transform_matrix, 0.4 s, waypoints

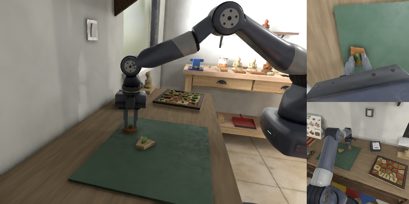R 673 152 35, 0 0 -100, -96 -28 0, 24. Base. Camera 424 788 344, 24 -92 -30, -96 -26 5
matrix: 0.278 -0.961 0.003 0.673 -0.961 -0.278 -0.002 0.152 0.002 -0.003 -1.000 0.035; gripper: 0.024
base: 0.000 0.000 0.000

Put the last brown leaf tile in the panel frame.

matrix: 0.269 -0.963 0.003 0.673 -0.963 -0.269 -0.001 0.152 0.002 -0.003 -1.000 0.035; gripper: 0.000
base: 0.000 -0.001 0.000
